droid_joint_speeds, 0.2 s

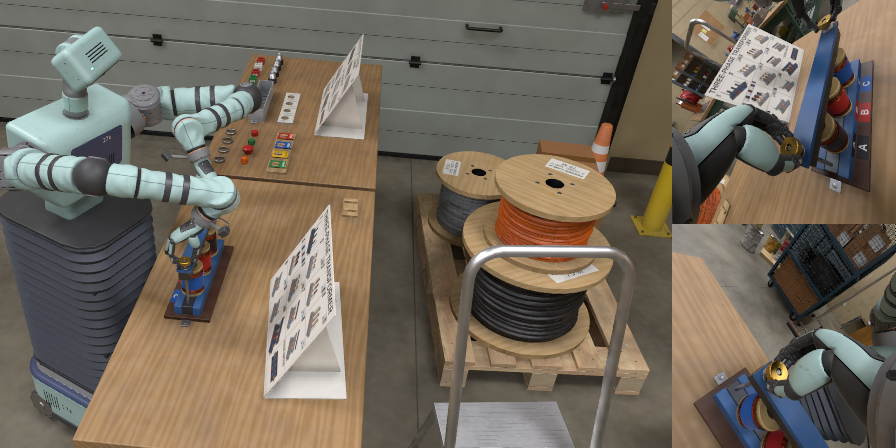R joints 115 32 -108 59 -116 148 -59, 534 -148 1002, 0 0 -100, -76 -65 0, 23, tips 12 21 104, 20 56 105, 5 56 105. L joints 88 62 -63 137 94 -103 113, 420 95 1002, 0 0 -100, -97 25 0, 23, tips 13 -21 104, 20 -57 105, 5 -57 105. Torso joints 215. Base. Camera 1468 -1171 2085, -37 73 -58, 87 49 6

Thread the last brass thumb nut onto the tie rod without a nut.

[-0.36, 0.12, 0.47, -0.52, 0.31, 0.28, 1.41, 0.91, 0.000, 0.000, 0.000, 0.000, 0.000, 0.000, 0.000, 0.000, 0.000, -0.52, 0.21, 0.50, -0.11, -0.08, 0.91, -1.96, 0.90, -0.001, -0.006, 0.000, 0.000, 0.000, 0.000, 0.000, 0.006, 0.000, 0.000, 0.000, 0.000, 0.00]
